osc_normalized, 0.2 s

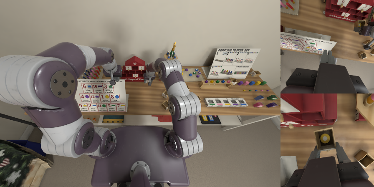R 591 -75 107, 25 3 -97, 14 -99 1, 52. L 430 152 322, 27 -1 -96, -1 -100 1, 3. Base. Head 0 57. Camera 13 1 787, 54 0 -84, 0 -100 0

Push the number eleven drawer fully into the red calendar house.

[0.024, 0.004, -0.029, 0.000, 0.000, 0.000, 0.11, -0.208, 0.170, 0.008, 0.000, 0.000, 0.000, 0.86, 0.000, 0.000, 0.000, 0.000, 0.000]
